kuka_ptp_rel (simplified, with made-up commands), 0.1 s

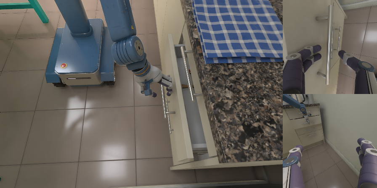R joints 133 52 84 47 -65 -41, 603 -329 197, 46 85 -24, 88 -48 -1, 126, tips 0 -75 146, 12 74 147, -12 74 147. L joints 111 23 56 -47 -43 98, 669 538 47, 13 47 -87, 1 -88 -47, 41, tips 0 29 145, 12 -28 147, -12 -28 147. Torso joints 508. Camera 948 457 602, -44 1 -90, 3 100 -1

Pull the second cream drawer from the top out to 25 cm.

L: PTP_REL {A1 -0.45, A2 0.05, A3 -0.52, A4 0.30, A5 0.05, A6 -0.31}
L: GRIP(31.9)
L: SET_thumb({thumb_x 0.0, thumb_y -1.5, thumb_z 0.0})
L: SET_index({index_x 0.0, index_y 1.4, index_z 0.0})
L: SET_middle({middle_x 0.0, middle_y 1.4, middle_z 0.0})
